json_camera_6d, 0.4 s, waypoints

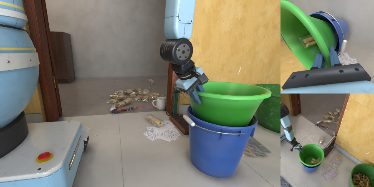R 236 17 597, 54 70 47, -72 67 -17, 21. Camera 534, 0 -96 -28
{"arm": {"position": [0.236, 0.017, 0.597], "rotation": [0.437, 0.252, -0.864, -0.722, 0.671, -0.169], "gripper": 0.021}}

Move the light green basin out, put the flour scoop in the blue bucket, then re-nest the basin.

{"arm": {"position": [0.234, 0.062, 0.611], "rotation": [0.439, 0.251, -0.863, -0.713, 0.681, -0.165], "gripper": 0.000}}
